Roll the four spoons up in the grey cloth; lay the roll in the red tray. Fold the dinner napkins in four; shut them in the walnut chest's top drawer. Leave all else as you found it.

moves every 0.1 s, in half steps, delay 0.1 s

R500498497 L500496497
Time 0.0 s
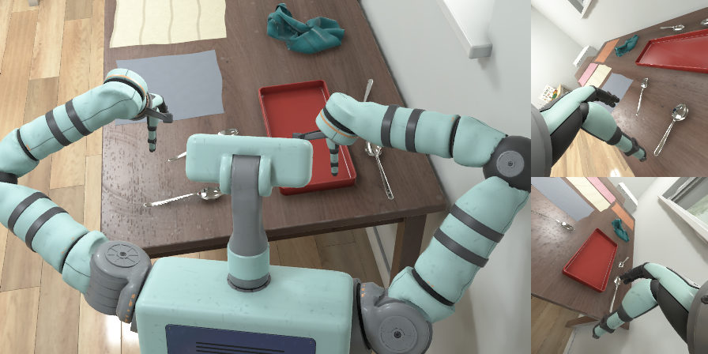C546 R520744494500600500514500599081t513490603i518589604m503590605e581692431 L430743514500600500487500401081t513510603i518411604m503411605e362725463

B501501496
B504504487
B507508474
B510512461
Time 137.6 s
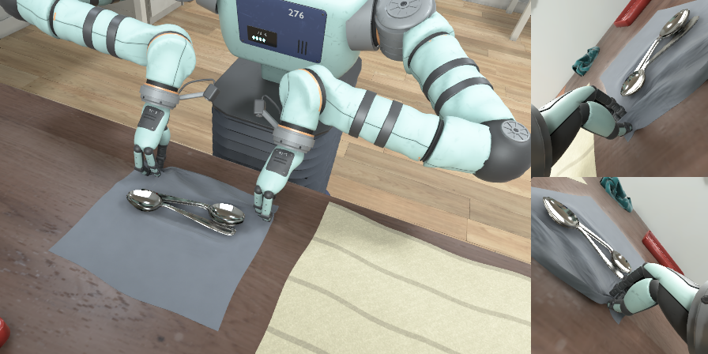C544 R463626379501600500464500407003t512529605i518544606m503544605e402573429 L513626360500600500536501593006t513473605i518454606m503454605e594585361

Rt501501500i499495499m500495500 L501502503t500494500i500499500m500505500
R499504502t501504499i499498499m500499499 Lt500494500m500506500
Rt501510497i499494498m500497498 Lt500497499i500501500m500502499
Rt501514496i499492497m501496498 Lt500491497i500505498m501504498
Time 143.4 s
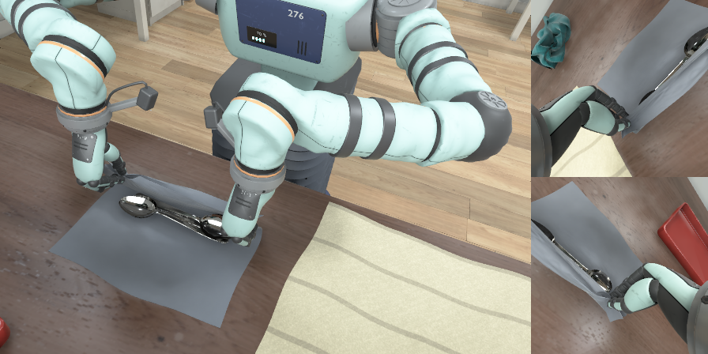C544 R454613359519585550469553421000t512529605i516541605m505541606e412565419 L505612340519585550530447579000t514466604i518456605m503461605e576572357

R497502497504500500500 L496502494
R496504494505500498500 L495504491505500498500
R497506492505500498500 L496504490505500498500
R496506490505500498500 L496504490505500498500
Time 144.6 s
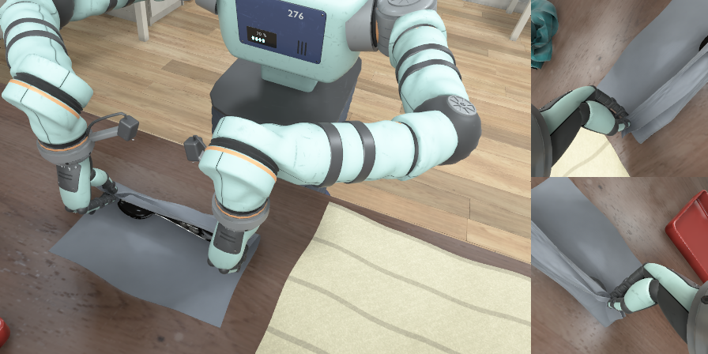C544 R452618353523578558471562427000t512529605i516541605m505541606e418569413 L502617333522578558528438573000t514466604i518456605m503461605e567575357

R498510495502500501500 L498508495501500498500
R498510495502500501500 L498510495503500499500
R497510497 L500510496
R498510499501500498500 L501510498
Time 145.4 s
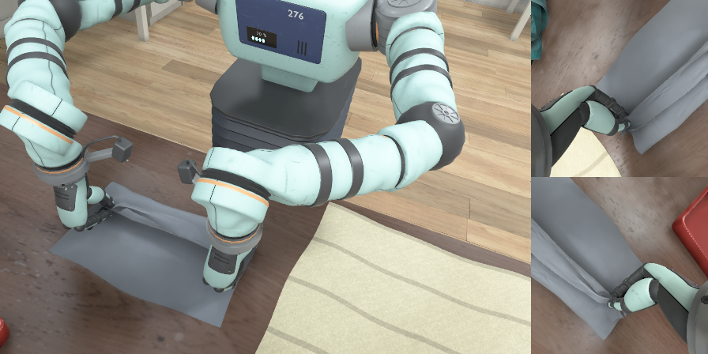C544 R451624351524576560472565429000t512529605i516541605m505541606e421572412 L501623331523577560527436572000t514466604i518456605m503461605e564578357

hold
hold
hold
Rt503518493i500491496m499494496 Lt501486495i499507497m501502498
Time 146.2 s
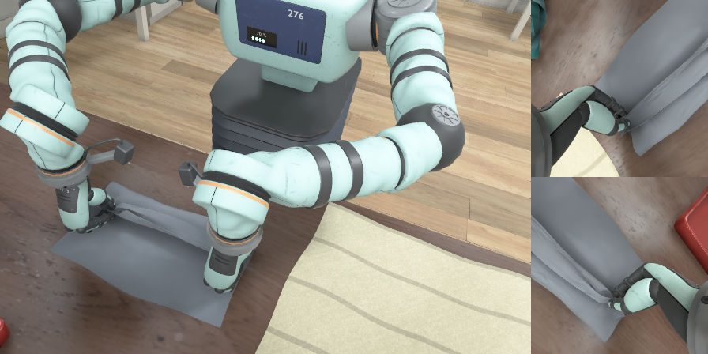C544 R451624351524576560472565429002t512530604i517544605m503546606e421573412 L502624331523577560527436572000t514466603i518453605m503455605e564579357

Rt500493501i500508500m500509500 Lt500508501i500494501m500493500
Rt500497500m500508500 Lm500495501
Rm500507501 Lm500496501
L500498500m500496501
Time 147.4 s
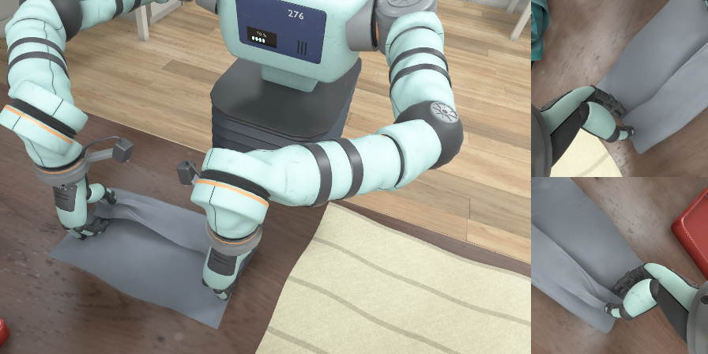C544 R450623350523577559471564428027t513521604i518558605m503562606e421572411 L501623330523577559528436572026t513479605i518443606m503439606e563578357

R497480492488500504500m500498500 L498480495490500504500m500503499
R497478492488500504500m500495499 L497480492487500506500
R497478490487500506500 L497478490485500505500
R499480493485500505500m500497499 L496480494484500507500
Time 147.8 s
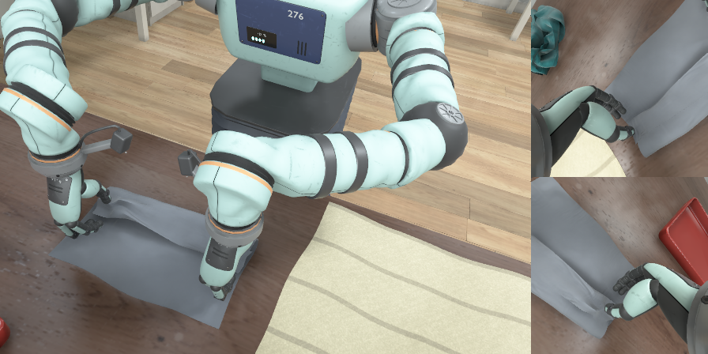C544 R449619347520583552470556423026t513521604i518558605m503560606e420570412 L500619328520583552530444577025t513479605i518443606m503442605e565578357

R501482498483500504500 L498480499486500509500
R507482505481502503500 L499482508485498511500
R512480513478504500500 L500482517484496513500
R514480519477502499500 L499480523483496517500
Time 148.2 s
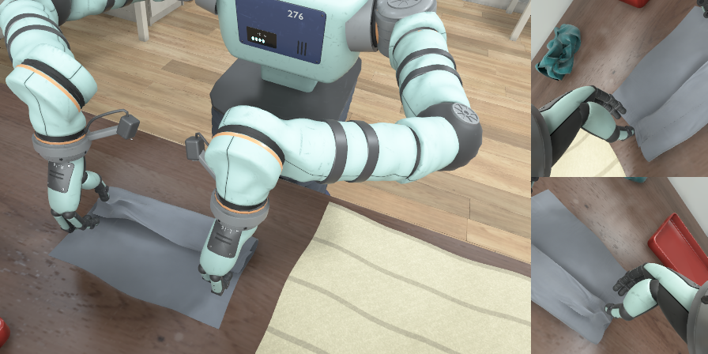C544 R450616346518590540467544417025t513521604i518558605m504558605e416569415 L499616327513590542532456584024t513479605i518443606m503442605e569577357

R514482519476502501500 L499480525481498516500
R516482519477504499500 L499482523481498516500
R517482517475504499500 L499482523483496517500
R513484516478502500500 L500484522485496516500
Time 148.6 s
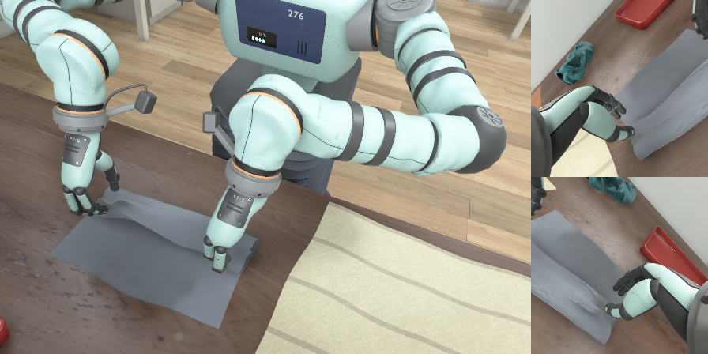C544 R453613349519596522465528410025t513521604i518558605m504558605e409568421 L498612332500596528535473590024t513479605i518443606m503442605e578578357

R510488513485502500500 L500488517489498511500
R508492507490502498500 L500492511493500506500
R503494503496500499500
L501496503
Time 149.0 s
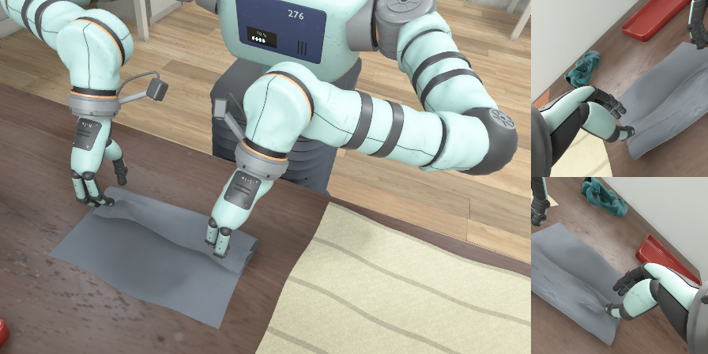C544 R455611351519597511464518408025t513521604i518558605m504558605e406568425 L498611335493598521536483592024t513479605i518443606m503442605e582579358

hold
hold
R502498505
R503498510 L503498508 B502500500
R504498512 L506498513 B506500500
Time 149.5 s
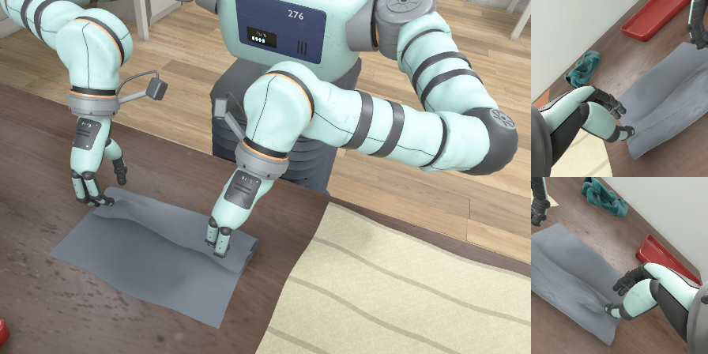C544 R455611351519597512464518408025t513521604i518558605m504558605e406568425 L498611335493597521536482592024t513479605i518443606m503442605e582579358

R505498515 L504498517 B508500500
R506500517 L506500517 B510500500
R509498525 L510496523 B512500500
R510496530 L510496528 B514500500
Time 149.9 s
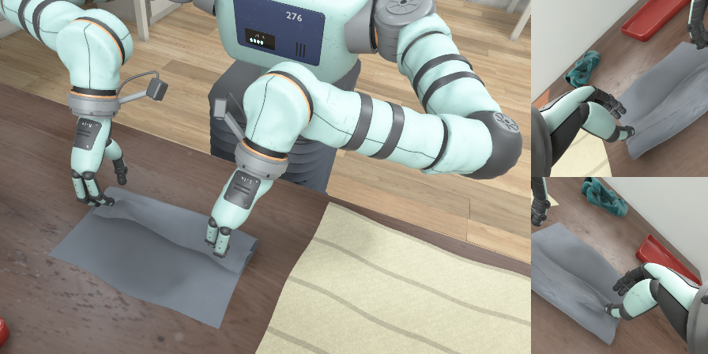C544 R455611351519597512464518408025t513521604i518558605m504558605e404568423 L498611335493598521535483592024t513479605i518443606m503442605e583579355

R510496530 L510496530 B514500501
R510496528 L510496530 B514500501
R512496529 L510496530 B514500500
R510496528 L510496528 B514500500
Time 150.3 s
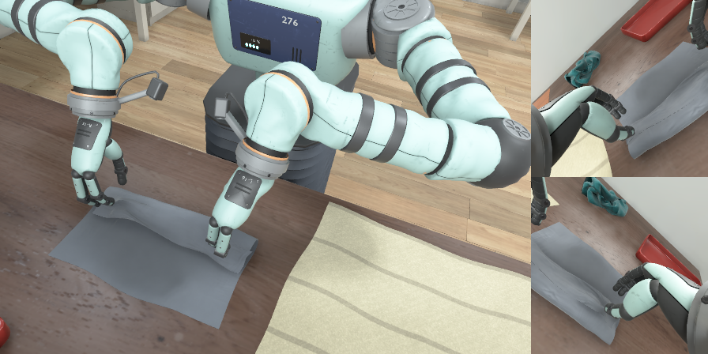C544 R455611351519597512465518408025t513521604i518558605m504558605e400566419 L498611335493598521535483592024t513479605i518443606m503442605e584577350

R507496525 L509498525 B513500500
R506496522 L506498522 B511500500
R506496517 L506496517 B508500500
R505496515 L505494515 B506500500
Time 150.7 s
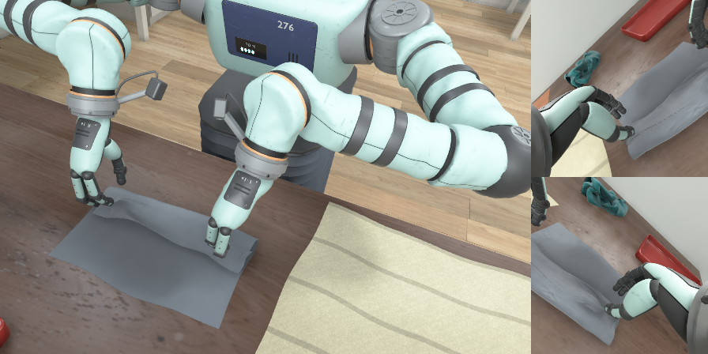C544 R455611351519597512465518408025t513521604i518558605m504558605e397565416 L498611335493598521535483592024t513479605i518443606m503442605e583576345

R504496510
hold
L501498503
hold
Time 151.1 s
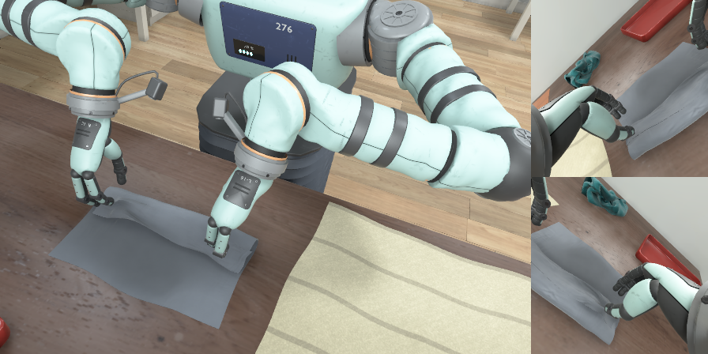C544 R455611351519597512464518408025t513521604i518558605m504558605e396565415 L498611335493597521535482592024t513479605i518443606m503442605e583576343

hold
hold
R501498503498500499500t500495500i500506500m500505500 L501498503499500502500t500504500i500495500m500496500
R500498504496500499500t500489500i500511500m500511500 L500498504499500504500t500510500i500490500m500490500
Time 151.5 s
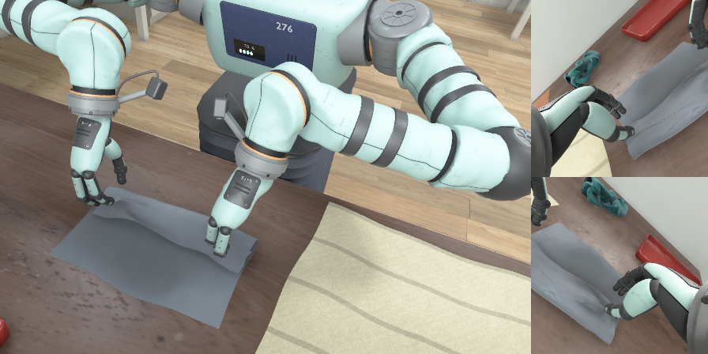C544 R455611351519597512465518408025t513521604i518558605m504558605e396565415 L498611335493597521535482592024t513479605i518443606m503442605e583576343

R502498505495500496500t500484500i500516500m500516500 L500498504498500506500t500515500i500485500m500485500
R502498505493500495500t500482500i500517500m500518500 L500498506497500507500t500518500i500483500m500483500
R504498506491500494500t500482500i500518500m500518500 L501500507498500510500t500519500i500482500m500482500
R504500506491500494500t500486500i500510500m500513500 L501500507498500510500t500515499i500489500m500485500
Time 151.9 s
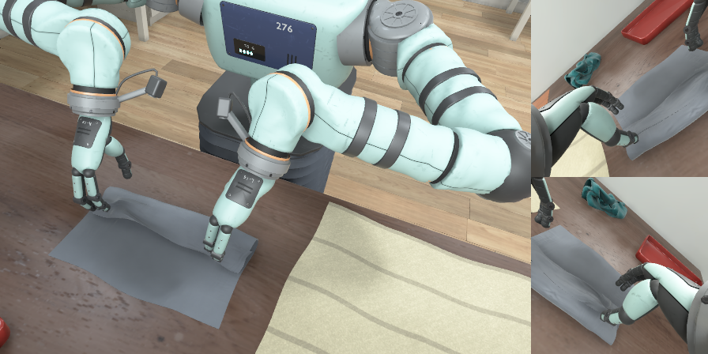C544 R455611352522597508465516408055t513506604i518573606m503574606e395566416 L498611336489597520536485592052t513493605i518428606m503428605e585577344

R504500506490500494500i500507499 L501500509497500512500i500492499
R503500508490502492500 L499500508497498512500
R503500508490502492500 L499502508497498512500
R502502505490500494500 L499500508497500512500
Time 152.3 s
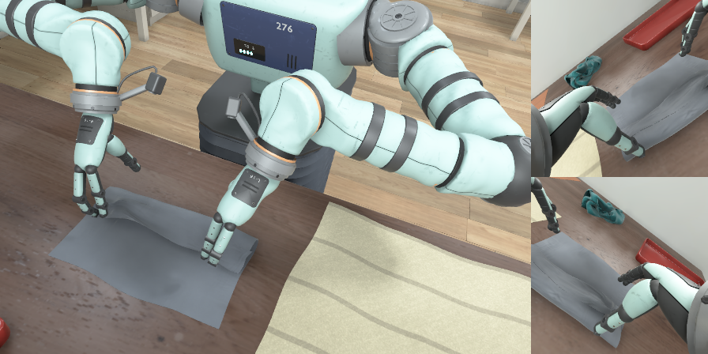C544 R456612353527596501465511407080t512492604i518584606m503586606e393568419 L497612337481596518537490592081t513507604i518414605m503413606e588580345

R504502506490500494500 L501500509497500512500
R503500508490500492500 L501502507497500512500
R503500508490500492500 L501500509497500514500
R504502506490500494500 L499500508497500512500
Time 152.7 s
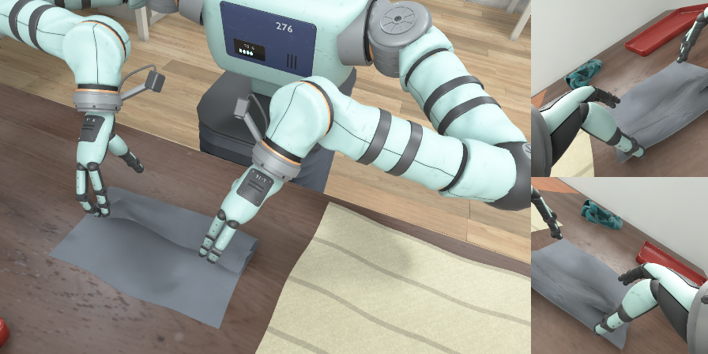C544 R457612353532595494465505406081t512492604i518585606m503586606e390571423 L497612338472595516537495593081t513508604i518414605m503413605e592584347

R504502506490500494500 L499502508497500512500
R502502505488502493500 L499502508497498512500
R504502506488502493500 L501502509497498512500
R503500508490500492500 L501502509497500512500
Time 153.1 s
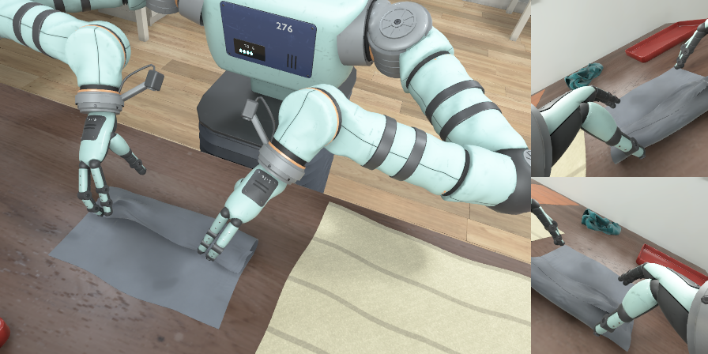C544 R458613354537592485465499406081t512492604i518585606m503586606e389575426 L496613339463592514537501593081t513508604i518414605m503413605e595588348

R503500508490500492500 L500500506497500512500
R504502506490500494500 L499500508497500512500
R504504506491500494500 L499504508497500512500
R504504506491500494500 L500506506496500511500
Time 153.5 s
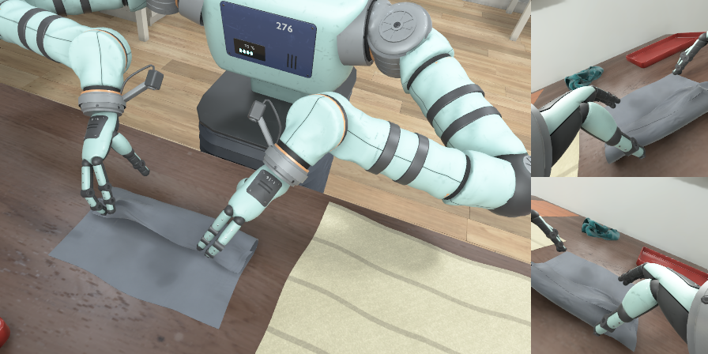C544 R458614355542588478465494407081t512492604i518585606m503586606e387578430 L496614341455588512536506593081t513508604i518414605m503413605e598592351

R505506504491500494500 L500506506496500509500
R505510504493500495500 L498508506499500508500
R506512502495500496500 L498512506500500506500
R506510502495500496500 L498512506500500506500
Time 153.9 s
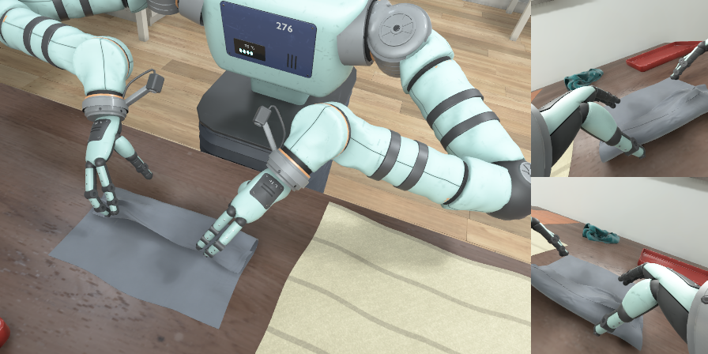C544 R459616355545585473464490407081t512492604i518585606m503586606e387582432 L495616342448585511536510593081t513508604i518414605m503413605e600596353

R506510502495498496500 L498512506500500506500
R506512502495498496500 L498512506498500506500
R506510502495500496500 L496510505498500506500
R504508501 L499508504498500506500
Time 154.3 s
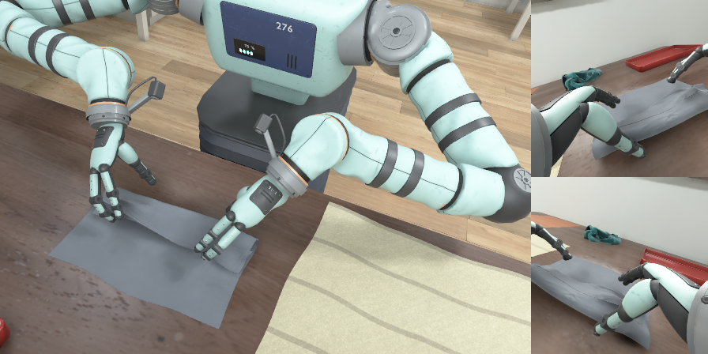C544 R461619355548583471465488407081t512492604i518585606m503586606e387586433 L495619342445583510535512593081t513508604i518414605m503413605e601601355

R504504501496500499500 L499504504
R504502501
R501500503 L499500502
hold
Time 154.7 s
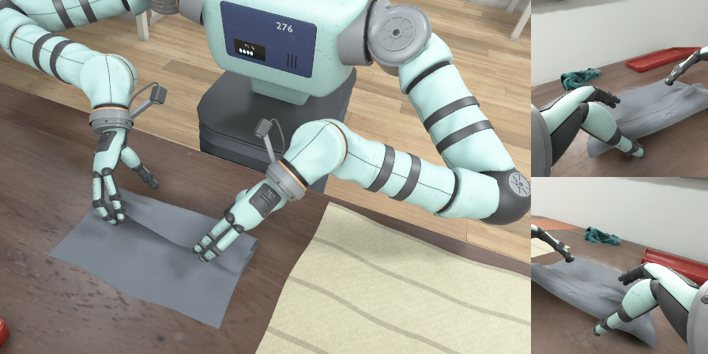C544 R461621355549581469464486408081t512492604i518585606m503586606e387589434 L494621343443581509535514593081t513508604i518414605m503413605e601603356

hold
hold
R502498501501500498500 L501498503502500501500
hold
R501502503503500499500 L502500501503500499500
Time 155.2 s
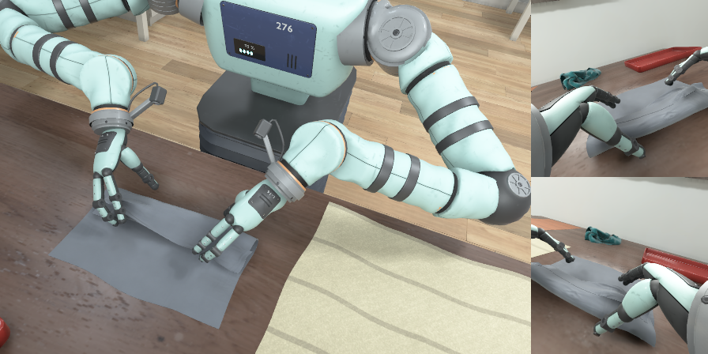C544 R461621355550581469464486408081t512492604i518585606m503586606e387589434 L494621343443581510535514593081t513508604i518414605m503413605e601603357

R501504503504500500500 L502504501
R499506502504500500500 L501506503504500500500
R499506502505500498500 L501506503507502499500
R501506503505500498500 L499506502505502498500
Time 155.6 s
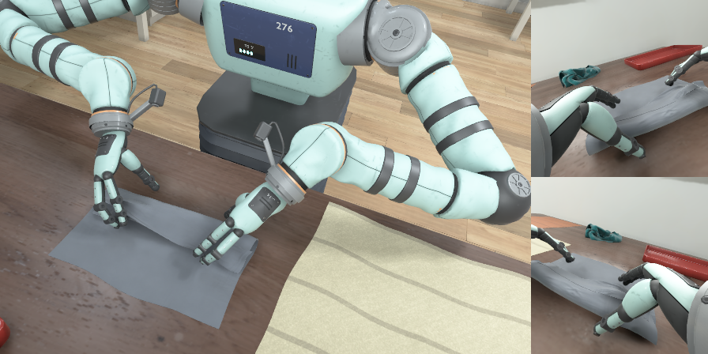C544 R461623355550581471464489407081t512492604i518585606m503586606e387589434 L494623343443581512535511593081t513508604i518414605m503413605e601603357

R501504503 L499504502503500499500
R501502503503500499500 L501502503503498499500
R502500501 L501500503
R500498500
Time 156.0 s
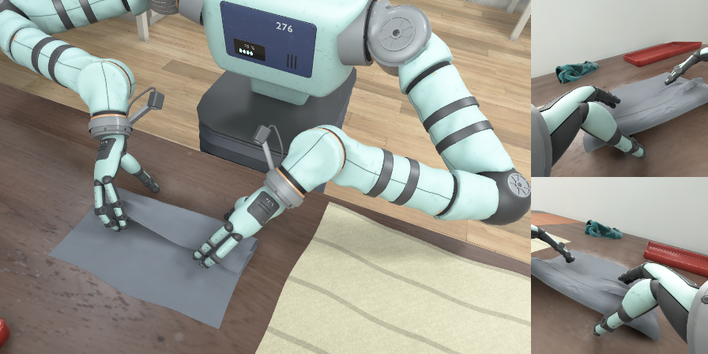C544 R461624356552582474464493407081t512492604i518585606m503586606e387589434 L494624343444582515535508593081t513508604i518414605m503413605e601603357

R499498502
hold
hold
Rt500504501i500500499m500498500 Lt500496500i500502500m500502500
